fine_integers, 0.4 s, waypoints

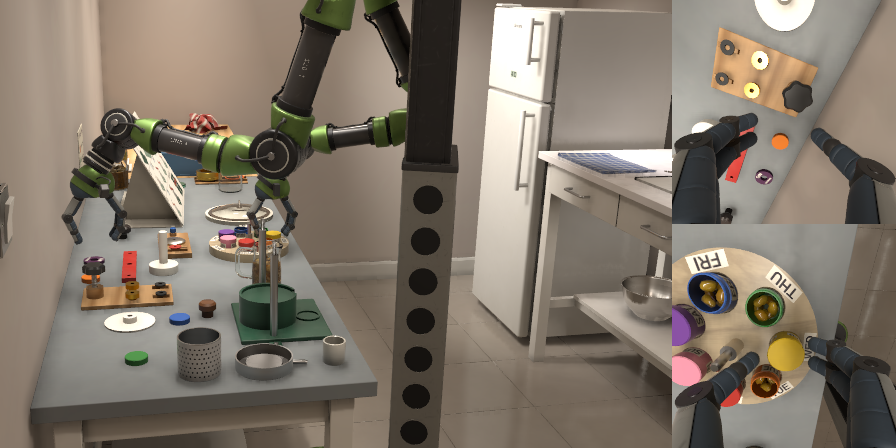R 280 -184 53, 0 -1 -100, -88 -47 1, 53, tips 0 -36 145, 12 34 147, -12 34 146. L 582 216 139, -2 -2 -100, 81 59 -2, 58, tips 0 39 145, 12 -36 147, -12 -37 147. Base. Camera -129 1826 665, 12 -95 -28, -99 -13 3
27966,-18443,5269,26843,-16196,14,5272,0,-3577,14513,1152,3431,14684,-1151,3379,14622,58164,21644,13851,-14258,-27918,343,5811,0,3857,14533,1152,-3647,14662,-1152,-3681,14656,0,0,0

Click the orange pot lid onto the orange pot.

34228,-21469,12277,26986,-16011,53,5609,0,-3621,14563,1151,3639,14678,-1152,3576,14720,62794,15168,9086,-12051,-28947,66,5847,0,3900,14534,1151,-3705,14666,-1151,-3715,14660,-9,-1,0
